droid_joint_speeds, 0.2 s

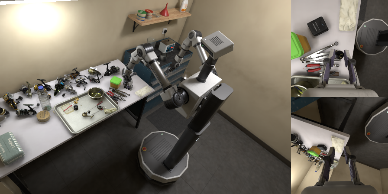R joints 124 18 121 99 -24 -38, 486 -209 872, 21 51 -83, -93 -16 -34, 28. L joints 122 -2 102 50 -28 50, 546 162 875, 0 -35 -94, -100 -7 2, 27. Torso joints 678. Camera -225 1028 1940, 40 -60 -70, -69 -70 21

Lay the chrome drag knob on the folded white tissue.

[0.00, 0.00, 0.00, 0.00, 0.00, 0.00, 0.70, -0.15, -0.48, -0.21, 0.25, -0.30, -0.44, 0.82, 0.000]
